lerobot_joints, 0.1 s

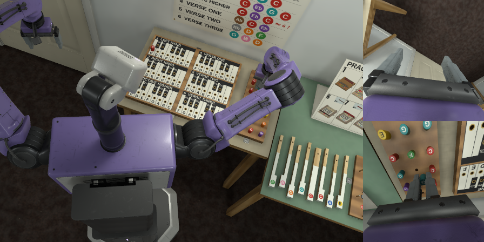R joints 154 54 -22 89 -29 -56 21, 408 -592 86, 0 -1 -100, 41 91 0, 15. L joints 151 25 16 97 -12 -74 40, 520 270 254, 0 0 -100, 0 100 0, 94. Torso joints 735. Base. Camera -269 -92 1290, 40 -11 -91, -8 -99 8
{"right_j1.pos": 153.9, "right_j2.pos": 54.2, "right_j3.pos": -22.1, "right_j4.pos": 88.9, "right_j5.pos": -29.1, "right_j6.pos": -55.6, "right_j7.pos": 20.6, "right_grip.pos": 16, "left_j1.pos": 151.3, "left_j2.pos": 24.5, "left_j3.pos": 16.0, "left_j4.pos": 96.7, "left_j5.pos": -12.0, "left_j6.pos": -74.4, "left_j7.pos": 40.3, "left_grip.pos": 100, "t1.pos": 735.3, "forward.pos": 0.0, "left.pos": 0.0, "turn_left.pos": 0.0}

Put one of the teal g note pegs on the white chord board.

{"right_j1.pos": 149.2, "right_j2.pos": 48.4, "right_j3.pos": -14.7, "right_j4.pos": 92.8, "right_j5.pos": -28.2, "right_j6.pos": -54.6, "right_j7.pos": 28.1, "right_grip.pos": 9, "left_j1.pos": 151.3, "left_j2.pos": 24.5, "left_j3.pos": 16.1, "left_j4.pos": 96.6, "left_j5.pos": -11.9, "left_j6.pos": -74.5, "left_j7.pos": 40.3, "left_grip.pos": 100, "t1.pos": 734.7, "forward.pos": 0.0, "left.pos": 0.0, "turn_left.pos": 0.0}
